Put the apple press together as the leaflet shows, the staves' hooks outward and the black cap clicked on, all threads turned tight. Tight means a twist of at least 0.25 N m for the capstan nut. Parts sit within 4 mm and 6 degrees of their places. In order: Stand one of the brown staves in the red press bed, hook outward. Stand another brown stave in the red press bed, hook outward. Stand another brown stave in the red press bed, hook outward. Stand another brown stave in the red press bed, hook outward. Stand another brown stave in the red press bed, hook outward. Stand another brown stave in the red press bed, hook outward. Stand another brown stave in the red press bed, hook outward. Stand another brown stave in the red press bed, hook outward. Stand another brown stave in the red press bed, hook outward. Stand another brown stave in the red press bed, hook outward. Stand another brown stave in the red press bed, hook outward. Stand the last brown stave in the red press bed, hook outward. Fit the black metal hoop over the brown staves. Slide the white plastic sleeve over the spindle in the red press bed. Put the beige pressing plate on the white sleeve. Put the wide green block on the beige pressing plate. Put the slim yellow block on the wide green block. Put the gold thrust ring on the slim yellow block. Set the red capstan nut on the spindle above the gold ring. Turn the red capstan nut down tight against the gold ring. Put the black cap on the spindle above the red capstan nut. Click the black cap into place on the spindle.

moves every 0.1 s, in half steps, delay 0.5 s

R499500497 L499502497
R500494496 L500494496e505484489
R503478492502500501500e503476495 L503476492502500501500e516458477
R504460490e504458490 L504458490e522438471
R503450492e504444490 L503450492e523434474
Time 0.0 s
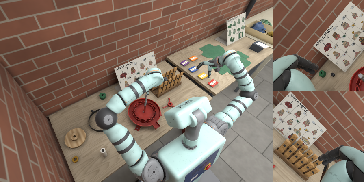C550 R615670437500600500446500584081t513490603i518589604m503590605e676677395 L512669399500600500554500416081t513510603i518411604m503410605e470640329

R500452496e503438488 L500452496e520438479
R497458501e503442488 L497460501e517446484
R496470502e505450489 L495474504e512454488
R496488502e505468491 L495490504e506468494
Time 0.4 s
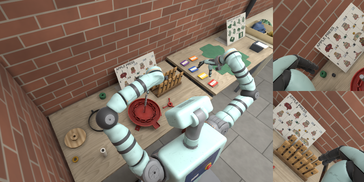C550 R615665437499600500446499584081t513490603i518589604m503590605e676672394 L512664399499600500554501416081t513510603i518411604m503410605e473632325

R497502501500500500500e501488498 L497502501e501486498
L498504499498500499500
hold
hold
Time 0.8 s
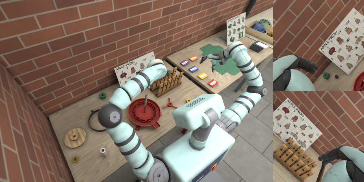C550 R615655437500600500446500584081t513490603i518589604m503590605e677660391 L512654399499600500554500416081t513510603i518411604m503410605e477619321

L501500494
B501501505
B504503519
B507507537
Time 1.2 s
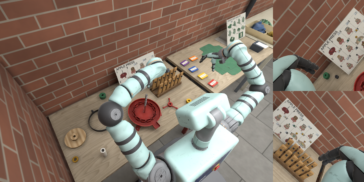C550 R615655437500600500446500584081t513490603i518589604m503590605e677659391 L512655400500600499554499416081t513510603i518411604m503410605e478618321

B510510551
B512511559
B513511561
B511510556
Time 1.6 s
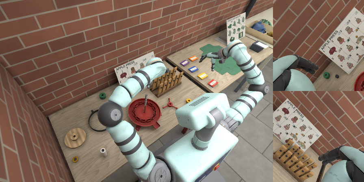C550 R611655438499600500444500583081t513490603i518589604m503590605e674659394 L510654398500600499556500417081t513510603i518411604m503410605e476618319

R504500496500500500500 B508508544
B505505528
hold
hold
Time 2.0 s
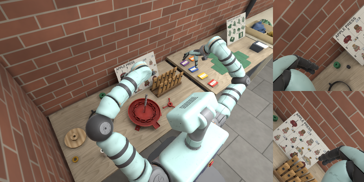C550 R580655444500600500431500572081t513490603i518589604m503590605e651659411 L486655387500600499569499428081t513510603i518411604m503410605e468618303

hold
hold
hold
hold
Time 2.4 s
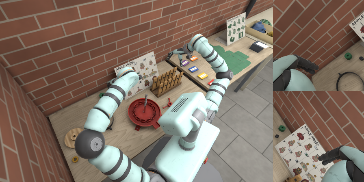C550 R563655444500600500425500566081t513490603i518589604m503590605e637659418 L476655378500600500575500434081t513510603i518411604m503410605e465618294

hold
R503500497
hold
hold
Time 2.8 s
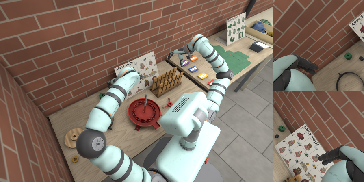C550 R564655444500600500425500566081t513490603i518589604m503590605e638659418 L477655379500600499575500434081t513510603i518411604m503410605e466618294

Rt500504501i500497501m500496500
Rt500509501i500491501m500491500
Rt500511501i500489501m500488500
Rt500513500i500488500m500488500
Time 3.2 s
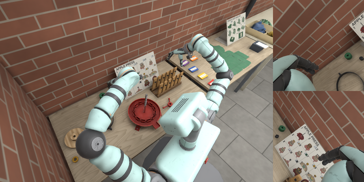C550 R565655444500600500425500566081t513490603i518589604m503590605e638659418 L477655379500600499575500434081t513510603i518411604m503410605e466618294

Rt500511500i500490500m500488500
Rt500511500i500489500m500488500
Rt500513500i500489500m500488500
Rt500512500i500489500m500488500
Rt500506499i500496499m500498499
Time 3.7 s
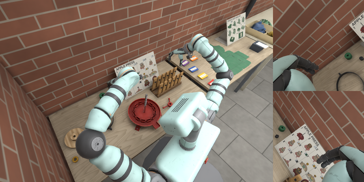C550 R565655444500600500425500566063t513501605i518577606m503578605e638659418 L477655379500600499575500434081t513510603i518411604m503410605e466618294

Rt500499500i500498500m500499500
Rt500502500i500497500m500497500
Rt501513497i500490498m500494499
Rt499500500i500499500m500499500
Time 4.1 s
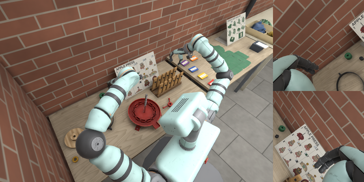C550 R565655444500600500425500566035t513516605i518563606m503563605e638659418 L477655379500600499575500434081t513510603i518411604m503410605e466618294

Rt500502500i500499500m500499500
Rt501515496i500490498m500494499
Rt500501500i500499500m500499500
Rt500496501i500503501
Rm500503501
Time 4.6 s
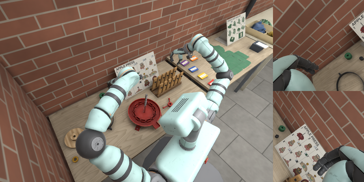C550 R565655444500600500425500566021t513523603i518556604m503558605e638659418 L477655379500600499575500434081t513510603i518411604m503410605e466618294

hold
hold
Rt500499500
R500502494
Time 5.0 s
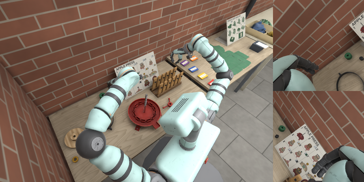C550 R565655444500600500425500566014t513528603i518553604m503556604e638659418 L477655379500600499575500434081t513510603i518411604m503410605e466618294

hold
hold
R502500496
L500504497
L499512499499504499500
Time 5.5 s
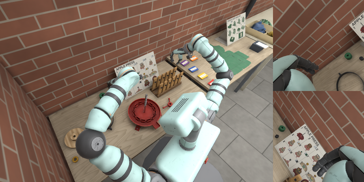C550 R565655444500600500425500566024t513521604i518558606m503558605e638659418 L477655379500600499575500434081t513510603i518411604m503410605e466618294

L494524500497510497500e478524506
L489536499496514496500e463542509
L483548499495518494500e453556507
L477558499495522494500e449568509
L472564496496524493500e442584501
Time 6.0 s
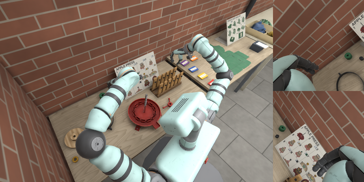C550 R565655444500600500425500566024t513521604i518558606m503558605e638659418 L477656379501600499574499433081t513510603i518411604m503410605e465618294

L465568491499524493500e441600497
L458572486502522493500e441612486
L449574479505518493500e448618472
L441574470506514495500e457620461
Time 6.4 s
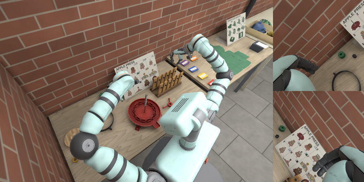C550 R565655444500600500425500566024t513521604i518558606m503558605e638659418 L473665380504600495565493424081t513510603i518411604m503410605e455630296

L436576461509510498500e467622452
L432574454508506500500e478618442
L428572447505502503500e489608437
L428570441503496506500e499598436
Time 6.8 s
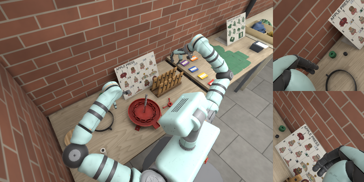C550 R565655444500600500425500566024t513521604i518558606m503558605e638659418 L464680377508600495551491414081t513510603i518411604m503410605e443654293

L435564437501494507500e506586435
L442556436500494508500e510568440
L451546442498492507500e513552448
L499500496500500500500
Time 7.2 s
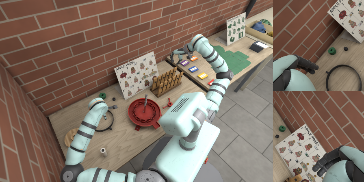C550 R565655444500600500425500566024t513521604i518558606m503558605e638659418 L449696368508600500546496411081t513510603i518411604m503410605e438680280

hold
L500502497
hold
hold
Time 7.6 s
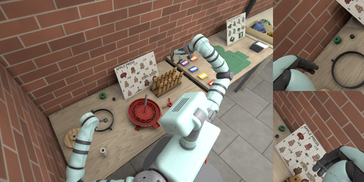C550 R565655444500600500425500566024t513521604i518558606m503558605e638659418 L440704360505600501548499413081t513510603i518411604m503410605e439691271

hold
Le506532516
Le517564533
Le524574545
Le530570551
Le535566554
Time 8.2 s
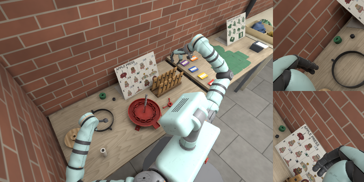C550 R565655444500600500425500566024t513521604i518558606m503558605e638659418 L439705359505600501549499413081t513510603i518411604m503410605e439691271

Le537556553
hold
hold
Le503502506
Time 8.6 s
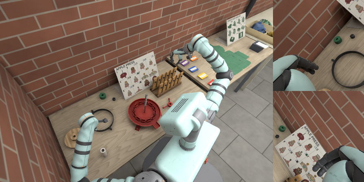C550 R564655444500600500425500566024t513521604i518558606m503558605e638659418 L439705359505600502548499413081t513510603i518411604m503410605e444706280

hold
hold
R500502497
R496508504497506503500
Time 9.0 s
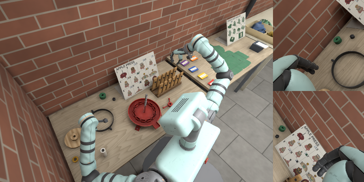C550 R565655444500600500425500566024t513521604i518558606m503558605e638659417 L439705359505600501549499413081t513510603i518411604m503410605e448713287

R485518516494518508500
R473534530492532512500
R464548543489542518500
R457562557490552525500
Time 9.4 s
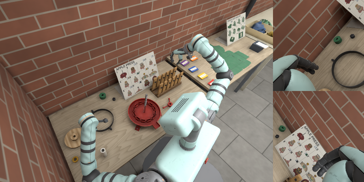C550 R565655444500600500425500566024t513521604i518558606m503558605e638659417 L439705359505600501549499413081t513510603i518411604m503410605e449714287

R455576570493558531500
R458590578497556535500
R462596580502552538500
R465594575509542540500
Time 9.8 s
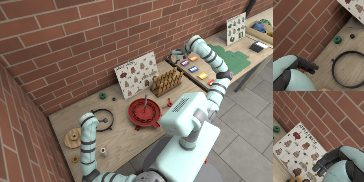C550 R560660449493600495437499578024t513521604i518558606m503558605e637658418 L439705359505600501549499413081t513510603i518411604m503410605e449714287

R468584563516528539500
R469570549521508532500
R471556531524490521500
R477546513523474511500e472460498
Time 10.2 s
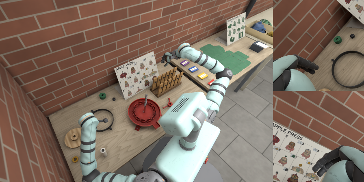C550 R549677465468595498475494597024t513521604i518558606m503558605e637658418 L439705359505600501549499413081t513510603i518411604m503410605e449714287

R485544495517464501500e468450494
R502548482509460489500e462444491
R520554471498460480500e465446488
R537556467490462471500e467452487
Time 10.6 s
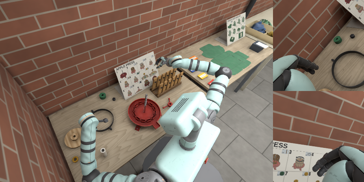C550 R541694479447583514493479597025t513521604i518558606m503558605e633653418 L439705360505600501549499413081t513510603i518411604m503410605e449714287

R553554469486470467500e467458487
R558546472485478468500e468462486
R557536476483486469500e472468487
R546524483487492477500
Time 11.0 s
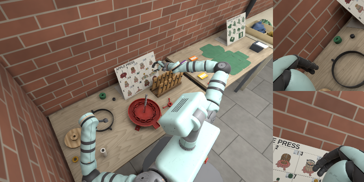C550 R540704477446584508467470589025t513521604i518558606m503558605e626642417 L439705360505600501549499413081t513510603i518411604m503410605e449714287

R532514488492496485500
R516506494496498493500
hold
hold
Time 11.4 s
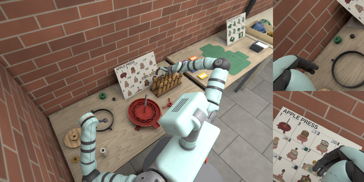C550 R551716470466594489444490582025t513521604i518558606m503558605e620635414 L439705359505600501549499413081t513510603i518411604m503410605e449714287

R500526497
R500552497
R500562497
R500560497t500501500i500498500m500498500
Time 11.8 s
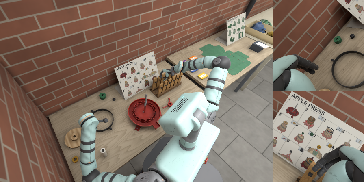C550 R557718469476595483441500581025t513521604i518558606m503558605e619633413 L439705359505600501549499413081t513510603i518411604m503410605e449714287

R500556497t500504499i500496499
R501548499t500502500i500497500m500498500
R503528497t500504500i500495500m500495500
Ri500496500m500495500
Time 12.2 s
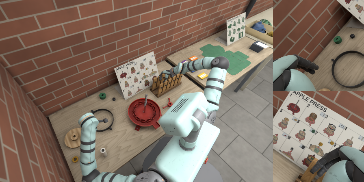C550 R557725468476596482441500581025t513521604i518558606m503558605e619639417 L439705359505600501549499413081t513510603i518411604m503410605e449714287

Rt500503501i500494500m500495500
Rt500503500i500494500m500495500
Rt500504500i500495500m500495500
Rt500505500i500494500m500495500
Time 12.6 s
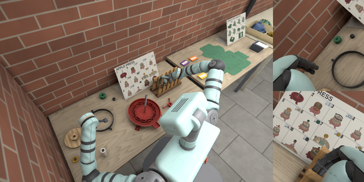C550 R557737468476596482441500581019t513523604i518555605m504556605e620646421 L439705360505600501549499413081t513510603i518411604m503410605e449714287

Rt500501500i500499500
Rt500505498i500496498m500499499
Rt501509497i499494497m500498498
R499498499t501513496i499492497m500497498
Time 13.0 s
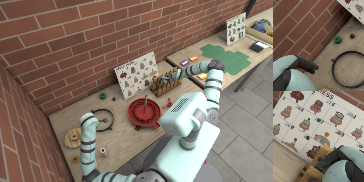C550 R557737468476596483441500581010t513526605i518548606m504550606e620646421 L439705359505600501549499413081t513510603i518411604m503410605e449714287

R499476499
R502454496500498500500
R506456486500492500500
R510470472501482499500
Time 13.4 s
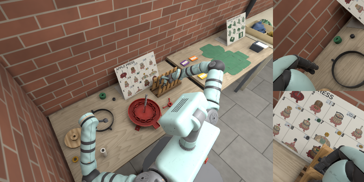C550 R557737468476596483441500581008t513527605i518547606m503548606e620646421 L439705359505600501549499413081t513510603i518411604m503410605e449714287

R518486449501464499500
R527498428500448500500
R524504425499436501500
R516506434497428500500
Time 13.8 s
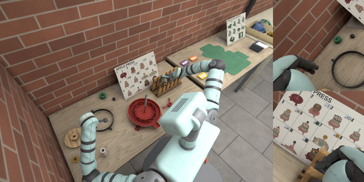C550 R557730468476595482440500580007t513528604i518547606m503548605e621641418 L439705360505600501549499413081t513510603i518411604m503410605e449714287

R506502449499426499500
R499498466500426500500e516552521
R494494478500432500500
R491492487500438500500
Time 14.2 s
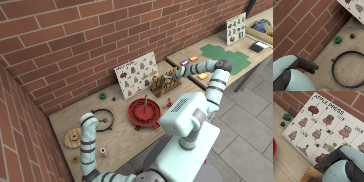C550 R562728456482596477419499559007t513528604i518547606m503548605e630641414 L439705359505600501548499413081t513510603i518411604m503410605e449714287

R484488488499438499500
R474482486499434499500
R460476482500430500500
R449470479500428500500
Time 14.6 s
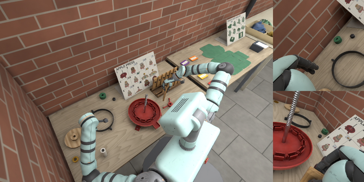C550 R563728446497596471400499507007t513528604i518547606m503548605e633652418 L439705359505600501549499413081t513510603i518411604m503410605e449714287

R440464476501426499500
R431462474500426500500
R426468475500428500500
R423476475500428500500
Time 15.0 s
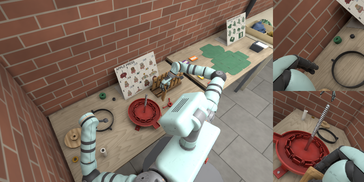C550 R559724444511596473409499460007t513528604i518547606m503548605e629675426 L439705360505600501549499413081t513510603i518411604m503410605e449714287

R420484477500428500500
R418490480500428500500
R418496480501428501500
R420502480501432501500
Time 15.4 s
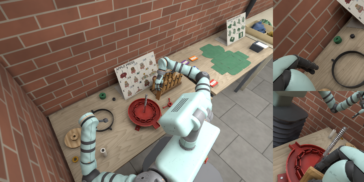C550 R545717440524596483444499417007t513528604i518547606m503548605e605680435 L439705360505600501549499413081t513510603i518411604m503410605e449714287

R434506484501444501500
R451508487501456501500e415464466
R475518493501474501500
R492526497501490501500
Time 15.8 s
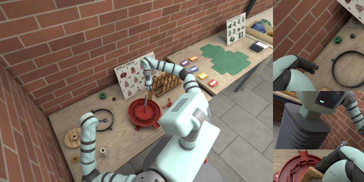C550 R527714436530595497496498400007t513528604i518547606m503548605e576673435 L439705360505600501549499413081t513510603i518411604m503410605e449714287

R500520500
hold
hold
hold
